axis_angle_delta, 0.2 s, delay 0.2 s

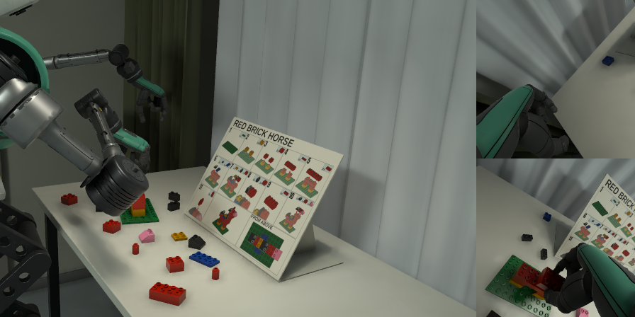R 399 31 113, 2 2 -100, 98 -19 2, 15, tips 15 26 124, 15 66 125, 6 45 63, -10 42 56, -22 41 51. L 545 299 203, -1 0 -100, -98 18 1, 29, tips 15 -17 124, 15 -77 125, 6 -44 74, -10 -40 66, -21 -39 59. Camera -11 -1219 537, 48 83 -27, 87 -49 6

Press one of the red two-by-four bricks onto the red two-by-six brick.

right position: 0.7 -1.2 -2.8; rotation: -0.74 0.63 0.24 1.5; gripper: 0.0; thumb: 0.2 2.1 -0.7; index: 0.3 -2.1 -0.7; middle: 0.0 0.0 0.0; ring: 0.0 0.0 0.0; little: 0.0 0.0 0.0
left position: 0.0 0.0 0.0; gripper: 2.8; thumb: 0.0 0.0 0.0; index: 0.0 0.0 0.0; middle: 0.0 0.0 0.0; ring: 0.0 0.0 0.0; little: 0.0 0.0 0.0
